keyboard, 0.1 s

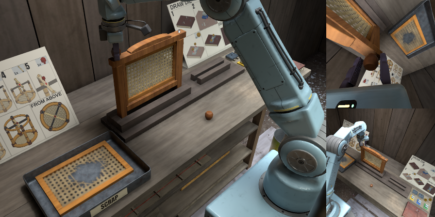R -139 471 841, 0 100 -1, 19 -1 -98, 43. Base. Camera 779, 0 63 78, 100 0 0

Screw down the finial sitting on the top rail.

> d4 w2 q12
